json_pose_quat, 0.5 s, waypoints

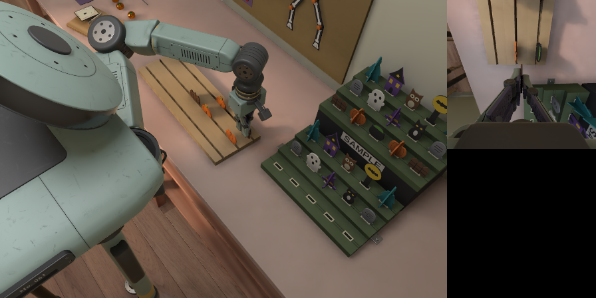R 566 -6 919, 0 1 -100, 100 -9 0, 2. Base. Camera 73 -475 1800, 37 42 -83, 75 -66 1
{"arm": {"position": [0.566, -0.006, 0.919], "rotation": [0.003, -0.739, -0.674, -0.002], "gripper": 0.002}, "base": [0.000, 0.000, 0.000]}

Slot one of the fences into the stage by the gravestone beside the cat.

{"arm": {"position": [0.572, -0.211, 0.910], "rotation": [0.002, -0.735, -0.678, 0.000], "gripper": 0.000}}
